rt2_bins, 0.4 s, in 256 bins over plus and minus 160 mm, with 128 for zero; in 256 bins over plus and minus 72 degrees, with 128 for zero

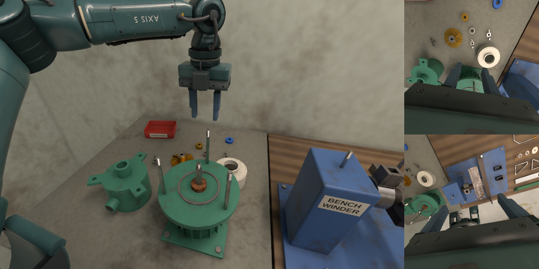R 423 -201 382, 0 0 -100, 0 -100 0, 110. L 488 170 208, 1 -1 -100, 10 -100 1, 44. Base. Head 21 34. Camera 112 32 418, 77 30 -57, 36 -93 0

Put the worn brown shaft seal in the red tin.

0 128 128 128 128 128 128 0 64 109 162 128 128 128 152 128 128 128 128 128
